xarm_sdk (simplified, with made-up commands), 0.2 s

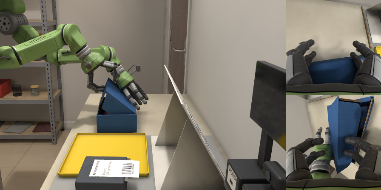R 496 -16 163, 62 2 -79, -79 -2 -62, 49, tips 18 -30 131, 18 35 132, -18 35 131, -18 -30 131. L 621 34 75, 62 -19 -76, -11 -98 16, 100, tips 18 58 146, 18 -58 147, -18 -58 147, -18 59 147. Base. Camera 582 -1134 456, 4 96 -29, 100 -3 1
right.set_servo_cartesian([495.6, -16.4, 162.5, -141.9, 0.3, -88.6])
right.set_gripper_position(328)
right.move_thumb(18.4, -29.6, 130.6)
right.move_index(18.4, 35.1, 132.0)
right.move_middle(-18.4, 34.7, 131.5)
right.move_ring(-18.4, -29.8, 130.5)
left.set_servo_cartesian([621.5, 33.8, 74.9, 168.1, -39.1, 1.4])
left.set_gripper_position(675)
left.move_thumb(18.3, 58.3, 146.2)
left.move_index(18.4, -57.8, 146.7)
left.move_middle(-18.4, -58.0, 146.7)
left.move_ring(-18.4, 59.0, 146.9)
base.move(0.0, 0.0, 0.0)

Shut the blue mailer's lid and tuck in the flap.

right.set_servo_cartesian([497.1, -17.2, 161.0, -141.7, 0.2, -88.7])
right.set_gripper_position(298)
right.move_thumb(18.4, -30.0, 130.1)
right.move_index(18.4, 30.1, 131.1)
right.move_middle(-18.4, 30.7, 132.4)
right.move_ring(-18.4, -29.6, 130.6)
left.set_servo_cartesian([619.3, 34.2, 70.0, 168.5, -39.0, 1.0])
left.set_gripper_position(678)
left.move_thumb(18.3, 58.5, 146.2)
left.move_index(18.4, -57.9, 146.6)
left.move_middle(-18.4, -58.9, 146.5)
left.move_ring(-18.4, 59.9, 145.9)
base.move(0.1, 0.0, 0.0)
